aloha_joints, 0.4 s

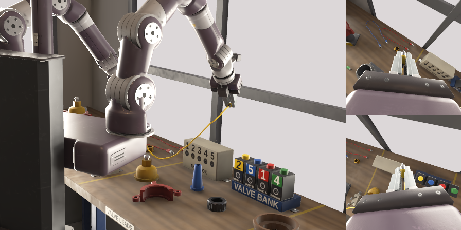R joints 21 10 25 107 88 14 75, 526 -310 301, 65 1 -76, 2 -100 0, 13. L joints -23 -14 65 89 56 -23 139, 529 73 306, 82 1 -57, 1 -100 -1, 13. Torso joints 821. Base. Camera -1042 -837 631, 88 42 -23, 43 -90 3
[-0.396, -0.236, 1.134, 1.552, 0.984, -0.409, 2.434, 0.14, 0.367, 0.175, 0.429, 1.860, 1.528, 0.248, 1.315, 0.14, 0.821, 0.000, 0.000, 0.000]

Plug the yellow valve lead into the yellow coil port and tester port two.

[-0.395, -0.221, 1.148, 1.539, 0.957, -0.416, 2.464, 0.01, 0.368, 0.185, 0.442, 1.855, 1.587, 0.249, 1.252, 0.00, 0.861, 0.000, 0.000, 0.000]
